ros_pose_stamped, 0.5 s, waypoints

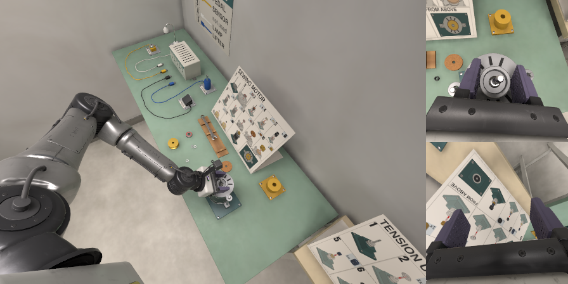R 326 -512 1108, 18 1 -98, -71 69 -13, 94. L 391 183 1010, 67 -43 -60, -54 -84 -1, 47. Base. Head 45 61. Camera 206 46 1731, 34 34 -88, 71 -71 0
right_pose: {position: {x: 0.3259, y: -0.5117, z: 1.1083}, orientation: {x: -0.394, y: 0.915, z: -0.033, w: 0.085}}
right_gripper: {position: 0.0940}
left_pose: {position: {x: 0.3915, y: 0.1830, z: 1.0105}, orientation: {x: 0.858, y: -0.255, z: 0.428, w: 0.123}}
left_gripper: {position: 0.0474}
base: {forward: 0.0000, left: 0.0000, turn_left: 0.000}
head: {pan: 0.787, tilt: 1.066}

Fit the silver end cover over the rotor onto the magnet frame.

right_pose: {position: {x: 0.3260, y: -0.5118, z: 1.1083}, orientation: {x: -0.394, y: 0.915, z: -0.033, w: 0.085}}
left_pose: {position: {x: 0.3913, y: 0.1830, z: 1.0107}, orientation: {x: 0.858, y: -0.255, z: 0.429, w: 0.123}}
left_gripper: {position: 0.0624}
